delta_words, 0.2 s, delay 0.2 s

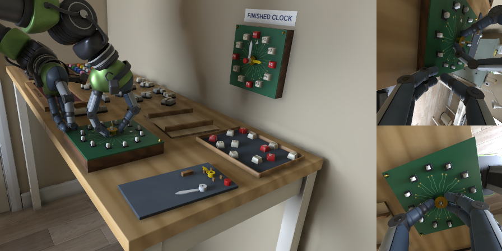R -153 261 619, 0 100 0, -93 0 -38, 18, tips 0 -17 143, 12 18 145, -12 19 145. L -255 258 627, 45 72 -53, 47 -69 -55, 4, tips 0 11 145, 12 -10 147, -12 -10 147. Base. Camera 1129, 2 37 93, 100 -6 0

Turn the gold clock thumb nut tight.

R down 1 near 2 cw 37 close 18t500530482i500473488m500473488 L down 5 near 1 tipaway 0 open 8t500500500i500493502m500491503 B500500500
